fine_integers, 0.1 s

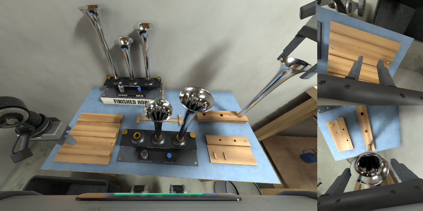R 436 -445 328, 0 0 -100, 100 -6 0, 99. L 263 365 98, 0 0 -100, -2 100 0, 36. Base. Head 0 52. Camera 116 0 517, 62 0 -78, 0 -100 0
43622,-44535,32772,22826,21549,10,9888,26319,36459,9826,-318,31380,-49,3584,0,0,0,2,9001

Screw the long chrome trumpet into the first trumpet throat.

43604,-44503,32758,22819,21557,7,9288,26311,36438,9805,-319,31382,-47,3584,-2,-3,3,-1,8994
